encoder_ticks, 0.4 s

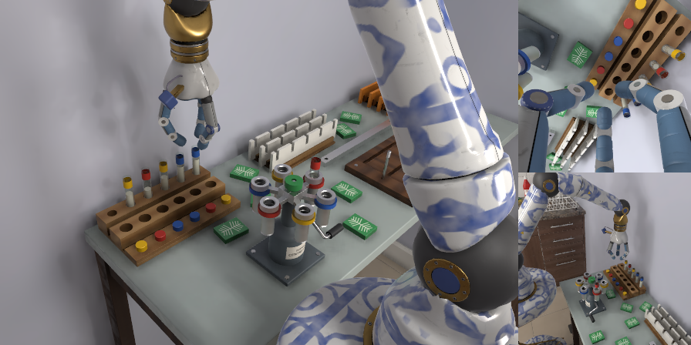R joints 1 28 -2 90 1 62 -3, 550 -29 219, -1 -1 -100, 100 -2 -1, 27, tips 0 -22 146, 19 11 146, -19 11 146. Torso joints 534. Base. Camera -12 408 653, 55 -60 -58, -71 -70 5
2064,2371,2022,3075,2057,2752,2015,27,0,-22,146,19,11,146,-19,11,146,534,0,0,2048

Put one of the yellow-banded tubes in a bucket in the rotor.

2004,2545,2033,2834,2056,2813,2087,27,0,-21,146,18,11,146,-19,11,147,534,0,0,2048
